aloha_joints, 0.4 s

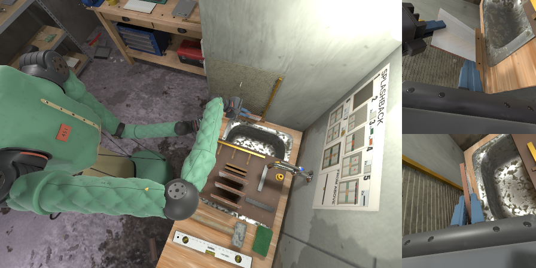R joints 90 15 -112 88 35 -71 -47, 947 53 174, 77 -13 -62, -45 -81 -38, 9. L joints 0 -7 -17 110 -43 -36 123, 785 69 99, 98 10 -14, -14 -1 -99, 0. Torso joints 868. Base. Camera 735 -379 1053, -5 38 -93, 99 -12 -10
[0.007, -0.115, -0.290, 1.916, -0.744, -0.620, 2.154, 0.00, 1.566, 0.261, -1.960, 1.529, 0.606, -1.234, -0.825, 0.08, 0.868, 0.000, 0.000, 0.000]

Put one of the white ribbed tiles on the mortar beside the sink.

[0.009, -0.113, -0.292, 1.919, -0.739, -0.625, 2.151, 0.00, 1.565, 0.256, -1.957, 1.525, 0.601, -1.231, -0.820, 0.00, 0.866, 0.000, 0.000, 0.000]
